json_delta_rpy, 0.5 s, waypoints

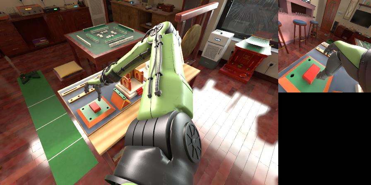R 499 -440 121, 21 26 -94, 96 -22 16, 82, tips 15 -1 124, 24 95 126, 7 95 125, -10 40 66. Base. Head -70 46. Camera 78 -76 647, 24 -65 -72, -94 -34 0

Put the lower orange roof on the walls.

{"arm": {"position": {"x": -12.6, "y": 31.5, "z": -0.1}, "rotation": {"roll": -0.9, "pitch": -1.8, "yaw": -15.5}, "thumb": {"thumb_x": 0.1, "thumb_y": 0.1, "thumb_z": 0.0}, "index": {"index_x": -0.1, "index_y": 0.5, "index_z": -0.2}, "middle": {"middle_x": 0.0, "middle_y": 0.3, "middle_z": 0.2}, "ring": {"ring_x": 0.0, "ring_y": 0.1, "ring_z": -0.3}}, "head": {"pan": 0.1, "tilt": 0.0}}
